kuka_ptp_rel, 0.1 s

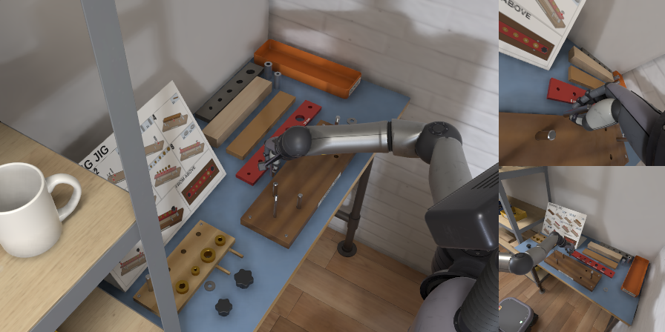R joints 87 76 79 90 53 61 -106, 524 -444 83, 0 1 -100, 70 -72 0, 5, tips 13 30 104, 20 48 105, 5 47 105, -8 36 48. Torso joints 808. Base. Camera 207 437 1113, 27 -62 -74, -92 -40 0

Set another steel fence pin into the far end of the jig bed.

PTP_REL {A1 0.27, A2 1.55, A3 -0.44, A4 -2.49, A5 1.88, A6 -2.18, A7 -3.43}
GRIP(0.0)
